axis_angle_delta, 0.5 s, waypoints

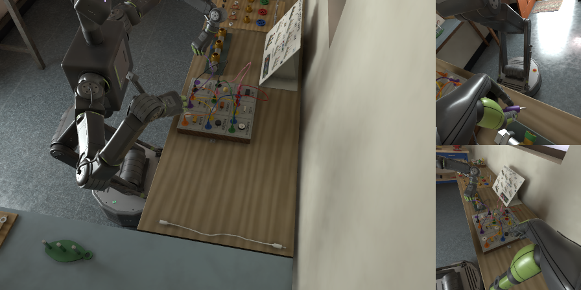R 322 -279 378, -31 38 -87, 77 64 1, 96, tips 15 -12 123, 21 106 124, 4 106 125, -13 107 122, -28 104 102. L 375 334 112, -3 23 -97, 70 70 15, 2, tips 15 -35 125, 16 -57 126, 6 -45 64, -10 -42 57, -22 -41 52. Base. Camera 530 -1047 1247, -2 59 -81, 100 7 2

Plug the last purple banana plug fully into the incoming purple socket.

right position: 0.1 0.0 0.0; thumb: 0.0 0.0 0.0; index: 0.0 0.0 0.0
left position: -0.9 -5.8 4.0; rotation: -0.84 -0.53 0.08 20.8; gripper: 0.0; thumb: 0.1 -1.3 -0.4; index: 0.1 1.3 -0.4; middle: 0.0 0.0 0.0; ring: 0.0 -0.1 -0.1; little: 0.0 -0.1 -0.1
base: 0.0 0.0 0.0
